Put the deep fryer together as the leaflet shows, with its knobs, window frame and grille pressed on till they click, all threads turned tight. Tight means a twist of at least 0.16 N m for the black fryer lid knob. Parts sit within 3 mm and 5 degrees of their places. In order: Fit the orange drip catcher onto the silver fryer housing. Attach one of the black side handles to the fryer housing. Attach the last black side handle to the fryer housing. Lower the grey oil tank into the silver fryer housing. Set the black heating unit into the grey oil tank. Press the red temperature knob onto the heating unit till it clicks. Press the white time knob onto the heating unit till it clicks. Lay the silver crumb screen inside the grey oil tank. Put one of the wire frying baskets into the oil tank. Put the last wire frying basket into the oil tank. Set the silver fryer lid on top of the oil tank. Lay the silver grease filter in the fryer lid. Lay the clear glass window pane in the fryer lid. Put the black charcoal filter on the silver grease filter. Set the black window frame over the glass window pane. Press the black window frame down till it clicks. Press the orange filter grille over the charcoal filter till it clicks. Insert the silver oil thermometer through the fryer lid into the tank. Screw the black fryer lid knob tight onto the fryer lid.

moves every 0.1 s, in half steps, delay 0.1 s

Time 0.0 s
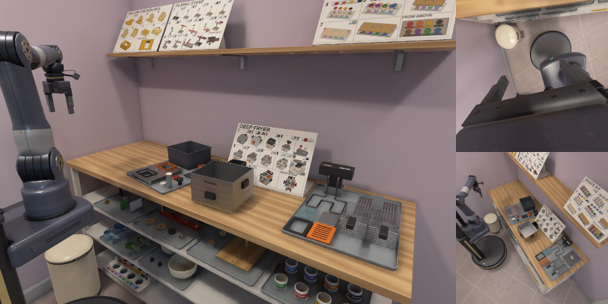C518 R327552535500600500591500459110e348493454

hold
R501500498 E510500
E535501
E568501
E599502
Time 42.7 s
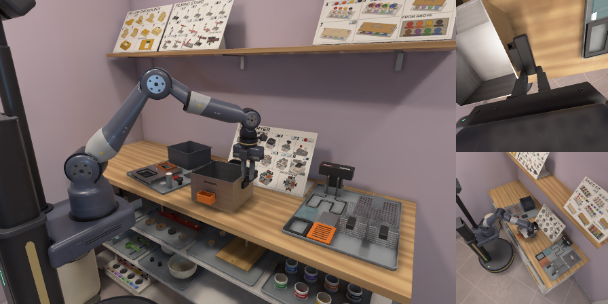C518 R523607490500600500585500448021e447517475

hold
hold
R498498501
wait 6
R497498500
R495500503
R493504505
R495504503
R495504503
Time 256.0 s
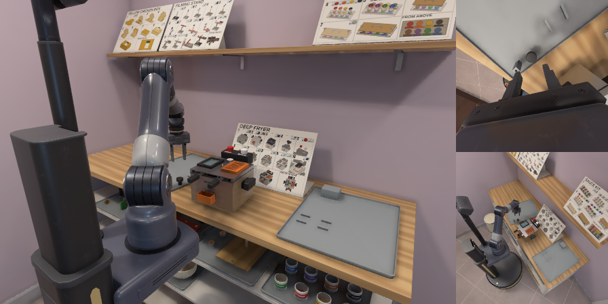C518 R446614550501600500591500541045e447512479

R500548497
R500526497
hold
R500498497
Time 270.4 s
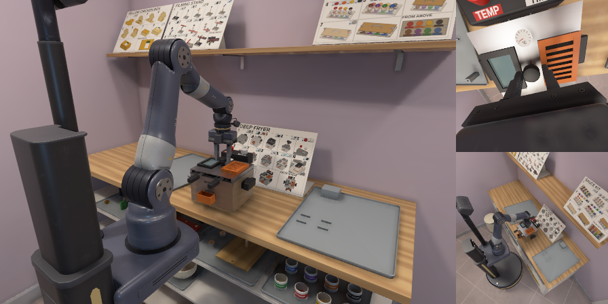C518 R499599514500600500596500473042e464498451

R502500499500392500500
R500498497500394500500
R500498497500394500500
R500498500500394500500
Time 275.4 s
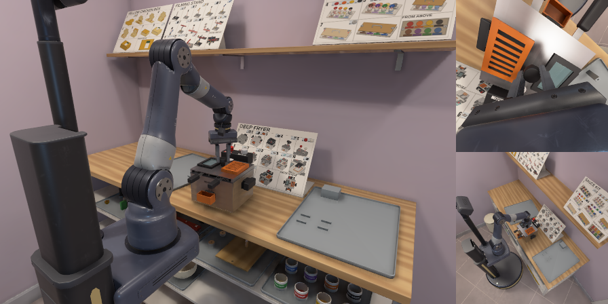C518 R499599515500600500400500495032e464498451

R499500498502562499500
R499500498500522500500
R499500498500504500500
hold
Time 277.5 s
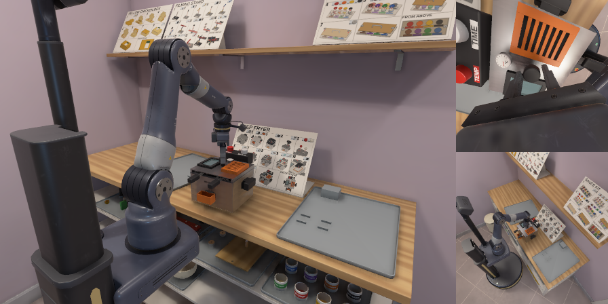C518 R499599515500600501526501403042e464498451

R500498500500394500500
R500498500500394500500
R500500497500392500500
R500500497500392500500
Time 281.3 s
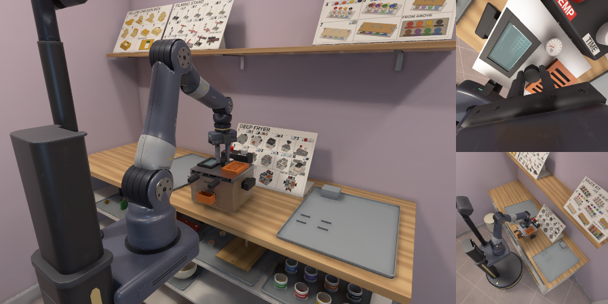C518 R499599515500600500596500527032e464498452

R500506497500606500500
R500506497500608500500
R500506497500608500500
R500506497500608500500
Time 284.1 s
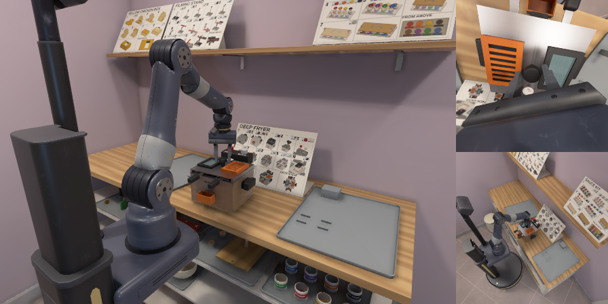C518 R499599515500600500401500489042e464498451

R500498497500394500500
R502498499500394500500
R500500500500392500500
R499500498500394500500
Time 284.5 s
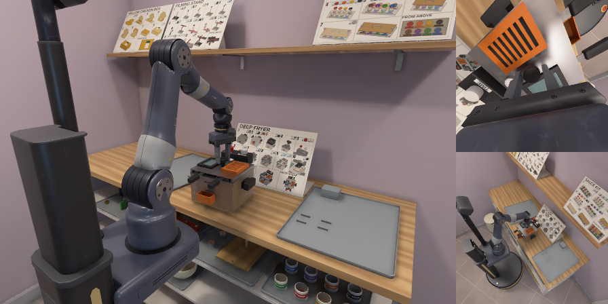C518 R499599515500600500440500420042e464498451

R500500497500394500500
R500498497500394500500
R502498499500394500500
R500500500500394500500
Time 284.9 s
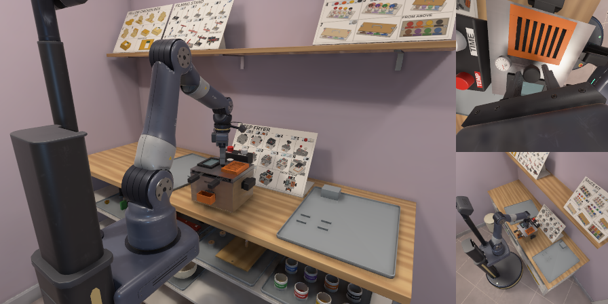C518 R499599514500600500506500400042e464498451

R499500498500394500500
R499500498500394500500
R500498497500394500500
R502498499500394500500
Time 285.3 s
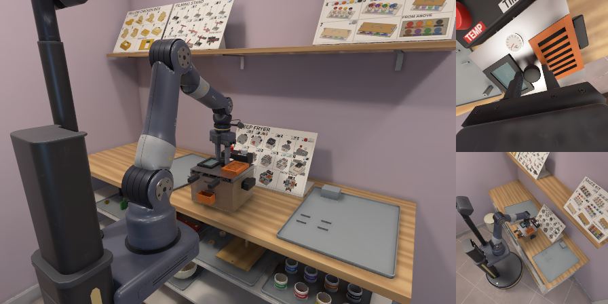C518 R499599515500600501583500444042e464498451

R502498499500394500500
R500500497500392500500
R499500498500392500500
R499500498500394500500
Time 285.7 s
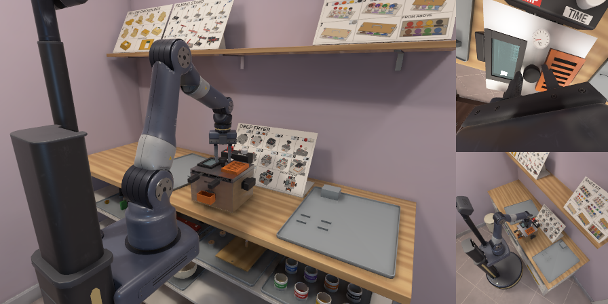C518 R499599514500600501597500523042e464498451

R500500497500394500500
R500498497500394500500
R500498500500394500500
R500500500502392499500
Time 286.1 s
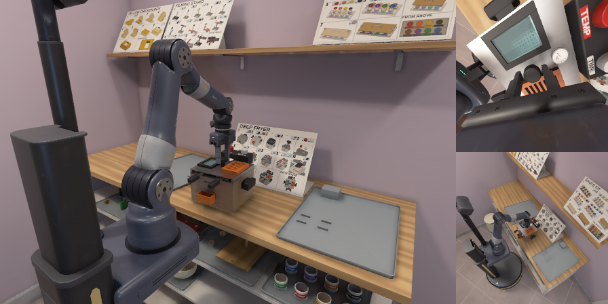C518 R499599514499600500551500586042e464498451

R500500497502394499500
R500498497500394500500
R502498499499394498500
R500500500500394500500
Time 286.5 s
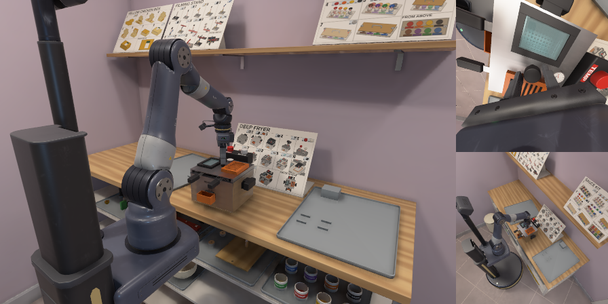C518 R499599515500600500472500596042e464498451

R499500498500418500500
R500498497500462500500
hold
hold
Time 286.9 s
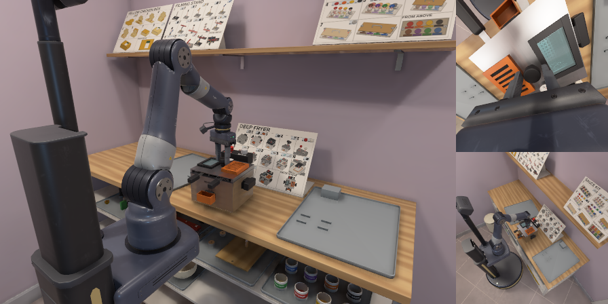C518 R499599515500600500431500572042e464498451

hold
R500500500500500500460
R499500498500500500460
R500500497500500500460
hold
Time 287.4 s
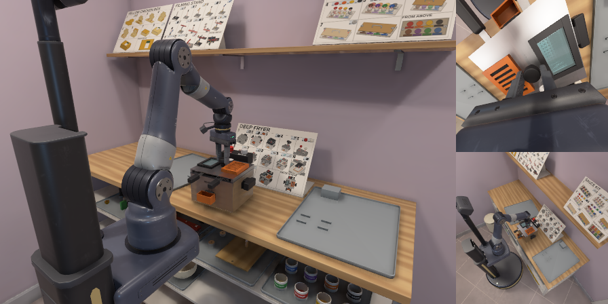C518 R499599515500600500431500572032e464498451

hold
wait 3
R500502497500546500500
R500504497500590500500
R500506497500606500500
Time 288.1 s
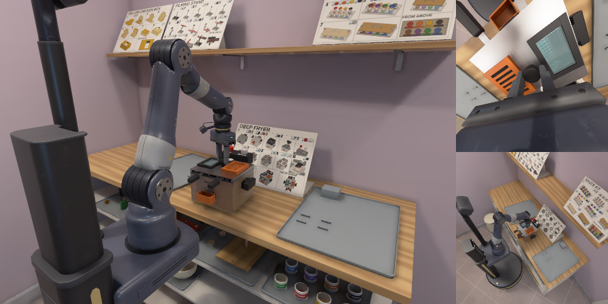C518 R499599515500600500449500586032e464498452

R500506497500608500500
R500506497500608500500
R500506497500608500500
R500506497500606500500
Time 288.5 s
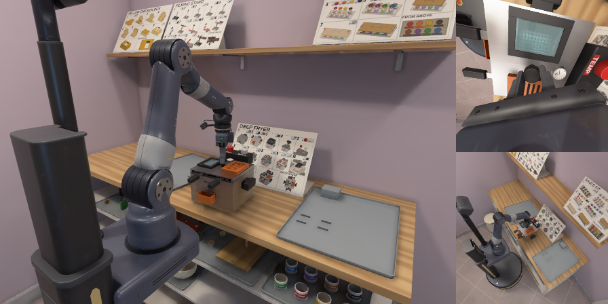C518 R499599515500600500528500596032e464498452

R500506497500608500500
R500506497500608500500
R500506497500608500500
R500506497500606500500
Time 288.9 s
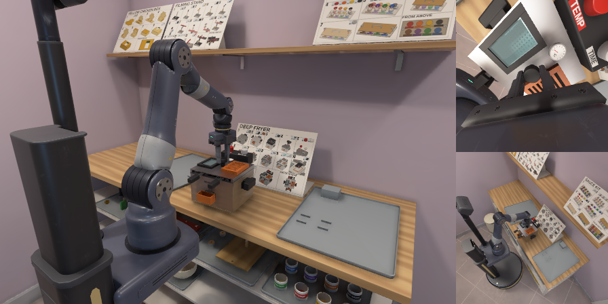C518 R499599515500600501589500546032e464498452

R500506497500608500500
R500506497500610500500
R500506497500608500500
R500506497500606500500
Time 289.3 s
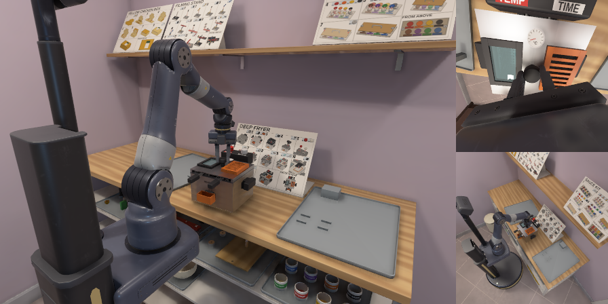C518 R499599515500600501594501466032e464498451

R500506497500606500500
R500506497500608500500
R500506497500608500500
R500506497500608500500
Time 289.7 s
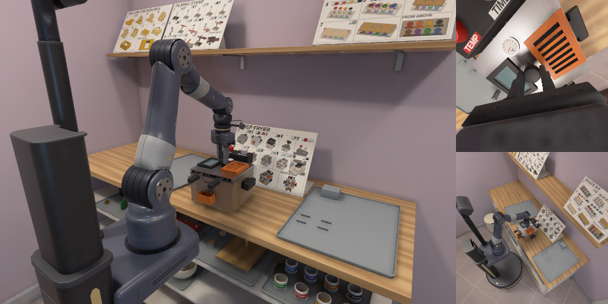C518 R499599515500600501541501409032e464498451

R500506497500608500500
R500506497500610500500
R500506497500608500500
R500506497500606500500
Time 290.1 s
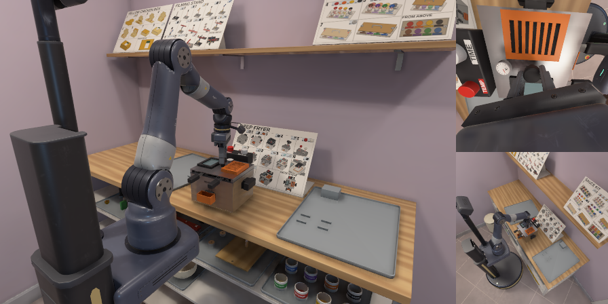C518 R499599515500600501461500408032e464498451

R500506497500608500500
R500506497500608500500
R500506497500608500500
R500504497500608500500
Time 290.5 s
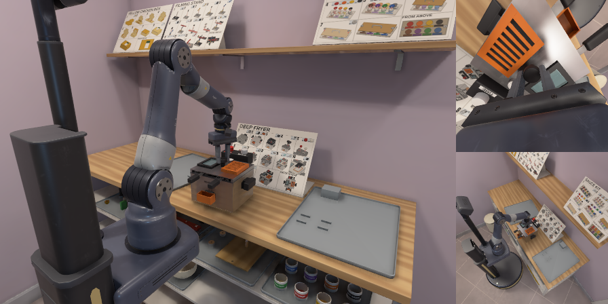C518 R499600515500600500406500465032e464498452

R500500497500600500500
R500500497500562500500
R500500497500522500500
hold
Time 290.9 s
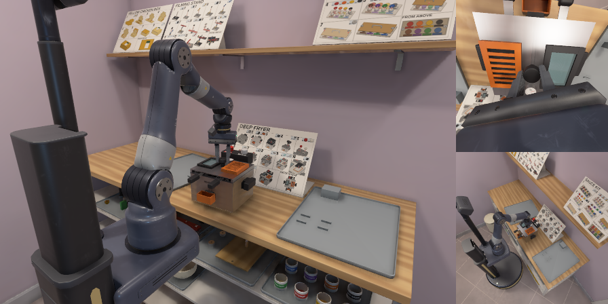C518 R499600515500600500402500522032e464498451

hold
R500500497500500500510
hold
hold
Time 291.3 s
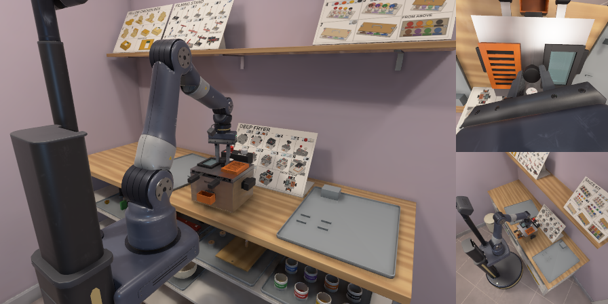C518 R499600514500600500403500523039e464498451

hold
R500500500500492500500
R500500500500452500500
R499498498500410500500
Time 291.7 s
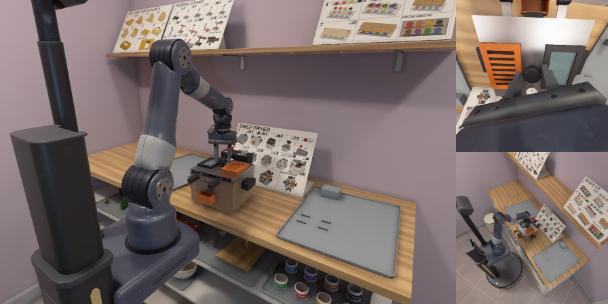C518 R499600515500600500401500515042e464498452

R499498498500392500500
R500500497500390500500
R502500499500388500500
R502498499500388500500
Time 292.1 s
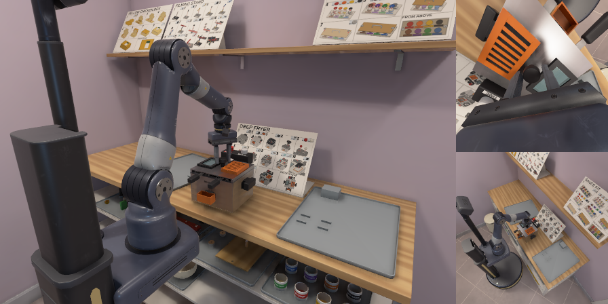C518 R499600514500600500421500439042e464498452

R500498500500388500500
R499500498500388500500
R500500497500388500500
R500498497500390500500
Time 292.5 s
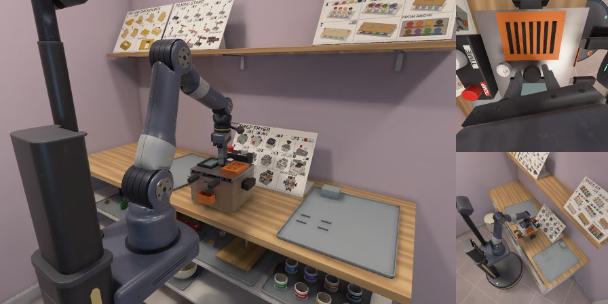C518 R499600515500600500494500400042e464498451

R502498499500388500500
R500500500498388501500
R499500498498390501500
R499500498500396500500
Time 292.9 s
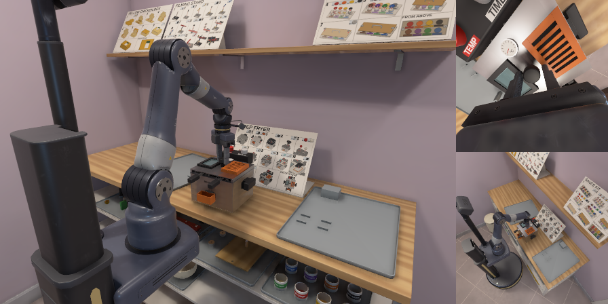C518 R499600515500600500572500430042e464498452

R500498497500436500500
hold
R502500499500498500500
hold
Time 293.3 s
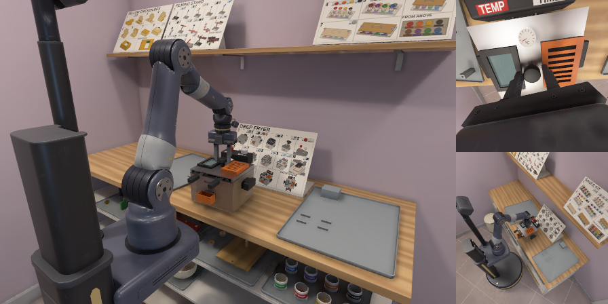C518 R499600515500600500593500462042e464498452

R499500498500500500460
R499498498500500500460
R500498497500500500462
hold
